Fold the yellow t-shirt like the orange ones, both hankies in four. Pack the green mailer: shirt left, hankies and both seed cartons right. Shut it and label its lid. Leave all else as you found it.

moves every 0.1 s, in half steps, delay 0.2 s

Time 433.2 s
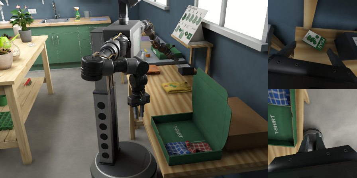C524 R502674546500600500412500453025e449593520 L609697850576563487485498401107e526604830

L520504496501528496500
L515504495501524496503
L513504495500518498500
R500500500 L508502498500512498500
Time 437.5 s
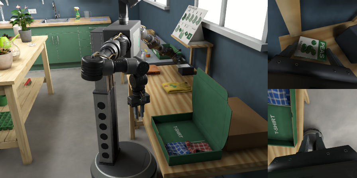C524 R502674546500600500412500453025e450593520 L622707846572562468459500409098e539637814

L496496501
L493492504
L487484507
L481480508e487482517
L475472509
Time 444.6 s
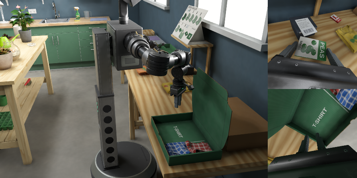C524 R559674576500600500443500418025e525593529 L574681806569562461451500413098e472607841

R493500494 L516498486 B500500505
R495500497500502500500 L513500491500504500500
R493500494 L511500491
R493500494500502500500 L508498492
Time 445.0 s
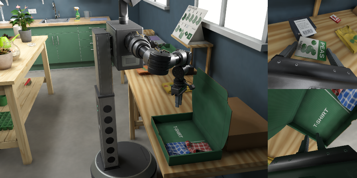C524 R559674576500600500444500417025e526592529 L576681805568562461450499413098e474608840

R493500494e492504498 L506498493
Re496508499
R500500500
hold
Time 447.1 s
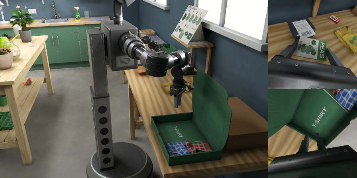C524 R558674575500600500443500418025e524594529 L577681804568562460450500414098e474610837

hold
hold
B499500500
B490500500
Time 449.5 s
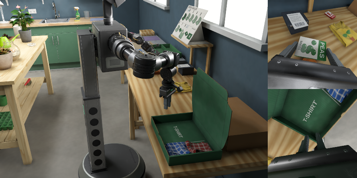C524 R544675574500600501443501418025e510594525 L561681799568562460450500414098e458610832

R526514594512506503500e581508537
R526514609512506503500e594502549
R523510618512508503500e601494561
R516506623509508507500e602490574 Le500504500
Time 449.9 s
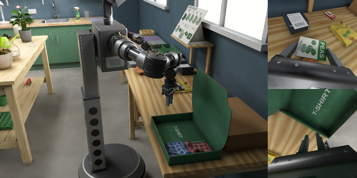C524 R549678592498600509440506420025e526596533 L561681799568562460450500414098e458609832

R506504620506508508500e603484585
R500502614504510507500e595478591
R495500600502510507500e582468593
R491500587498510506500e573464595
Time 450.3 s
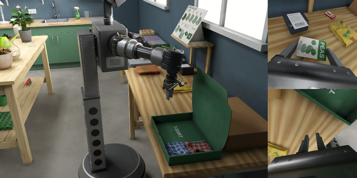C524 R551679617494599514434507425025e548593550 L562681799568562460450500414098e458610832

R488500572496510505500e560466591
R486500558497508503500e546466581
R488500544495508503500e536468572
R491498531496506501500e524476554
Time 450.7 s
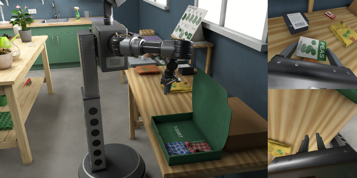C524 R549679633492599512429503430025e561586569 L562681799568562460450499414098e458610832

R495500519498504501500e515480537
R495500509e506490516
R499500502500502500500
hold
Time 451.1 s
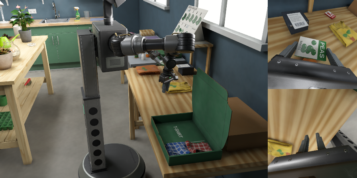C524 R547679638491599510427500432025e564582577 L561681799568562460450499414098e458610832

R500498500500500500500
hold
R500500500500500500504
R499500502 L500500494
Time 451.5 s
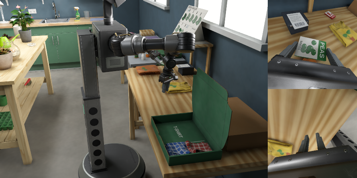C524 R547679638491599510426500432025e565581578 L561681799568562460450499414098e458610832

R501500504500500500504 L500498485
R501498511 L498498477500502500500
R502496517502500501507 L498500470500504500500
R502496521501500502500 L497500460500504500500
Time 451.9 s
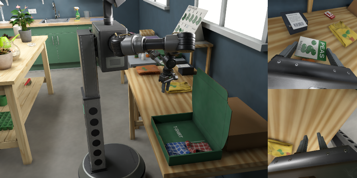C524 R547679639491599510426500432032e565581579 L561681797568562460449500414098e458610832

R504496524501500502509 L497498449500504500500
R505496528 L498498441500506500500
R505494535502500501508 L497498435500506500500
R506494537503500503500 L494498430500506500500
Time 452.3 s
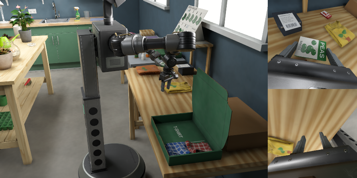C524 R548678644490599511426500432048e567581584 L561681787566562458446500416098e460611832

R504494537503500503509 L495496428500506500500
R505494535 L497496429500506500500
R507494535502500501509 L497498429500508500500e529508492
R509494536501502502500 L497500429500508500500e531504492
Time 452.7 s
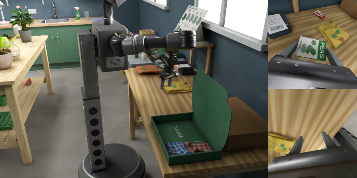C524 R549677651489599512426500432065e569581589 L560681772564562455443500418098e464613831

R509494536503502503507 L497500429500506500500
R511494534 L497500429498506499500
R513494535502500501505 L495500428500506500500
R515494535501500502500e505492526 L495500428500508500500
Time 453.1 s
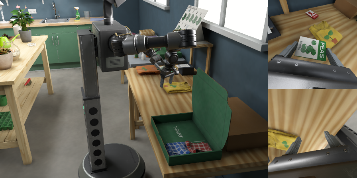C524 R551676658487598514426500433081e570580594 L560681759562562452439500420098e469614829

R515494535503500503504e503492528 L497502429500508500500
R519494536 L497504429500508500500
R521494537502500501505 L497504429500506500500
R523496536502500501500 L497504429500506500500
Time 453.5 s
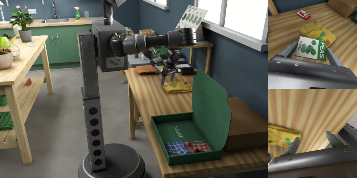C524 R555675666486598515426500433090e571579601 L559681743559562449435500424098e478619824

R524496534501500502504 L496504431500508500500
R526496534503500503500 L496506431500508500500
R525494536504500501505 L497506429500508500500e547518465
R526494534502502501500 L499506429500506500500e547516465
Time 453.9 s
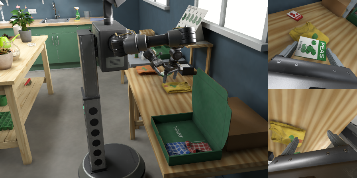C524 R559674673484597516426499433099e571579605 L558682730557562446431500427098e485622820

R526494534502502501504 L499504427500506500500e546518463
R523496536501500502500 L497506429500508500500e542522460
R521498535 L497506429500508500500e542520460
R515500535502500501500 L501504438501506498500e538516461
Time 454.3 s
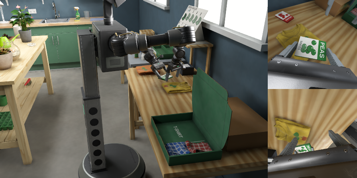C524 R565673681483597518425499433108e572579612 L558684713554562443427500431098e496628811

R506502537 L504504449e532512465
R497506534502500501500 L504504462500502500500
R489508532 L506504472
R489508526 L507502483
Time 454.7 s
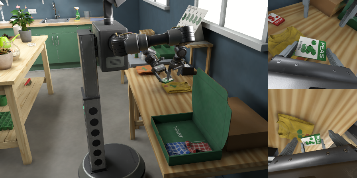C524 R567673688482597519426500433108e572581619 L558685702552562441425500433098e503630804

R488506520 L506502487
R493504510 L502502492
hold
hold
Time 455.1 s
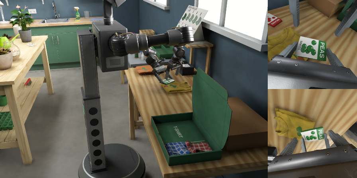C524 R565675692482597519426500433108e572582623 L559685699552562441425500434098e505631801

hold
R500502500
R499508502
R497514503
R497518503
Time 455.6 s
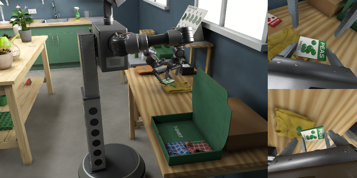C524 R565675693482597519426500433108e572583623 L559685699552562441425500434098e505631801

R497522503
R496528505
R495530505
R496528505
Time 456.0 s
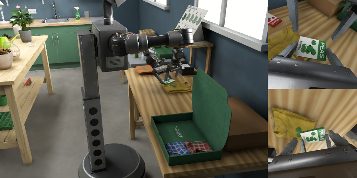C524 R564680694482597519426500433108e572586624 L559685699552562441425500434098e505631801

R496524505
R497520503
R497516503
R498512501
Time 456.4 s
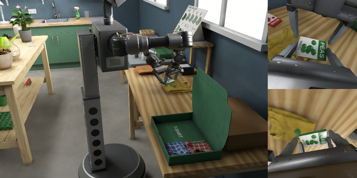C524 R563685695482597519426500433108e572590626 L559685699552562441425500434098e505631801

R498506501
hold
hold
hold
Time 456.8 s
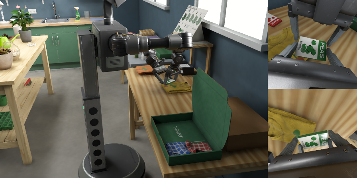C524 R563687695482597519426500433108e572591627 L559685699552562441425500434098e505631801

R500500500500500500495
hold
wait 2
R500498500500500500495
hold
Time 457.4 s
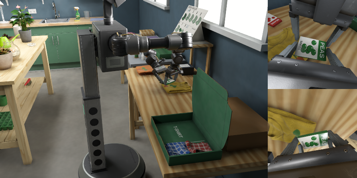C524 R563687695482597519426500433103e572591627 L559685699552562441425500434098e505631801

R500498500500500500495
hold
hold
R500500500500500500505 L500500500500500500505
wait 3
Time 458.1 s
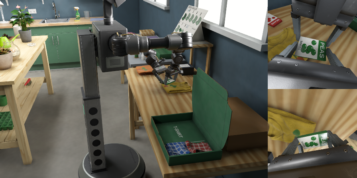C524 R563687695482597519426499433097e572591627 L560685699552562441425500433097e505631801

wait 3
L498500499500500500510
L498500499500500500509
hold
hold
L500500500500500500504
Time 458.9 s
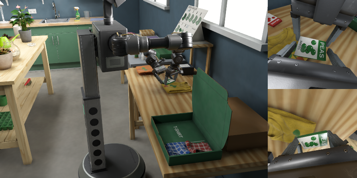C524 R563687695482597519426499433098e572591627 L559685699552562441425500433106e505631801

hold
hold
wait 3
L497494503
R502500499 L492490508
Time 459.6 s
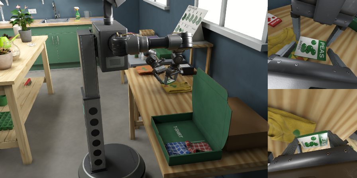C524 R563687695482597519426499433098e572591627 L559685699552562441425500433110e505631801

R503498497 L487484515
R504498495 L484480520
R503498490500502500500 L480476526
R498500485500504500500e505494483 L479478531499496504495
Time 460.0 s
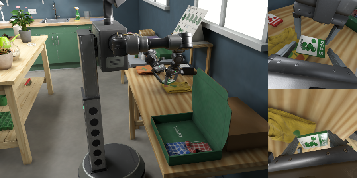C524 R564687694482597519426499433098e572591626 L558683701552562441425500433110e504630803

R492498469500508500500e503494468 L480482536495484509500
R486498453500512500500e503494451 L484486537492474512494
R481498443500514500500 L485490537492470514500
R481498443500516500500 L488492536493470517495
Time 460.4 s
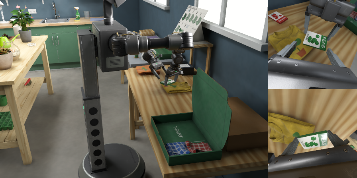C524 R562687688484597520422500437098e573590620 L553679709555563445433494426102e499626810

R481498443500516500500 L487494538493470517500
R481498443499514502500 L487494540493470517496
R481498443499514502500 L486496542491468516500
R482496445500514500500 L487496540491468516496
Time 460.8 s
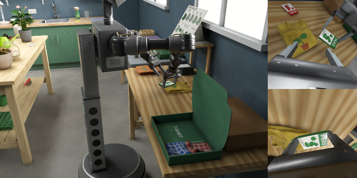C524 R558686676486597522416500446098e572591607 L550677717558567454451483414093e497622813

R483498443500516500500 L485496539493470519500
R483498443500516500500 L487494540493470517496
R485498442499514502500 L487496540493470517500e510454509
R487498442499514502500 L487496540493470517496e512454503
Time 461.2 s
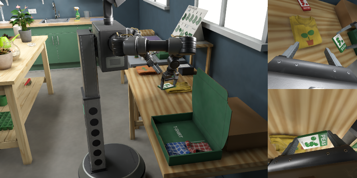C524 R555686665489597523410500456098e571591594 L547676725559571463474473407085e496616816

R487498442500516500500 L487496540493470517500
R487498442500514500500e481494443 L487500540493470517497e504478501
R488498437500512500500 L490502537493470517500e511466499
R490498433498508501500 L493502531494472515496e515462498
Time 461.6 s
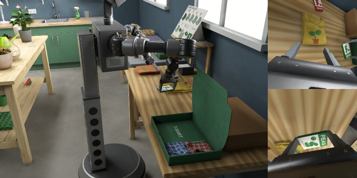C524 R552685653491597524406500466098e567591582 L545676734558576471498466406078e497609817

R492498431499508502500 L494502528494476515500
R493500429500508500500 L493504525494476515497
R495500428500508500500 L493502527494476513500
R495500428500506500500 L493502527494476513497
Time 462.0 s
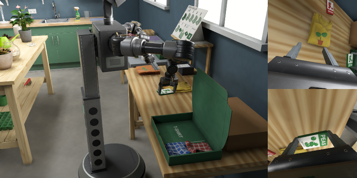C524 R550685639492597525404499472098e560590567 L543676740554581478519462409071e499603817

R497500429500506500500 L493506527494476513500
R499500429498506499500 L494506528494476513497
R501500430498508499500 L494506528494476513500
R501500430500508500500 L494504528494476515497
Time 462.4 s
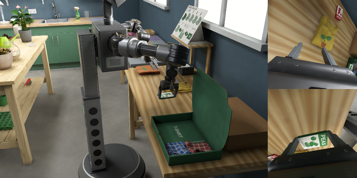C524 R550685624493597525403499476098e549591552 L542677745550585483538461416065e499599817

R499500429500508500500 L494504528494476515500
R499500429500506500500 L495504526494476513500
R501500430500506500500 L497506520495478511500
R503498430 L500506515497478512497
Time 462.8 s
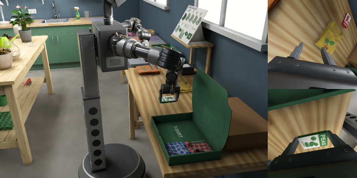C524 R550685609495597525402499482098e535592539 L541678751544589487556462426062e498596818

R503498430 L502504509497480512500
R501500428 L503504505495482511500e515482492
R503502428 L501504502495482511500
R503500428 L501502502495482511500
